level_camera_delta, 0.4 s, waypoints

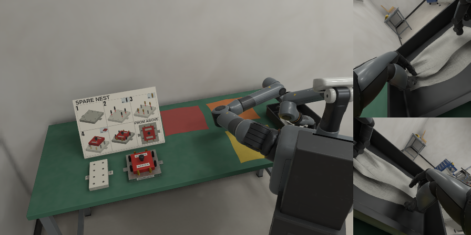R 615 933 1139, 17 98 5, 96 -18 22, 27, tips 17 17 123, 26 78 125, 6 44 75, -13 40 67. L 572 932 1320, 0 100 0, -97 0 -23, 0, tips 17 -38 122, 24 -54 123, 6 -44 65, -13 -42 58. Base. Camera 1778, -3 58 82, 100 6 0

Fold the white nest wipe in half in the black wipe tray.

R499496500504500484501t500500501i501500500m500500500r500500500 L500500500t501498500i500502499m500500500r500500500 B500500500
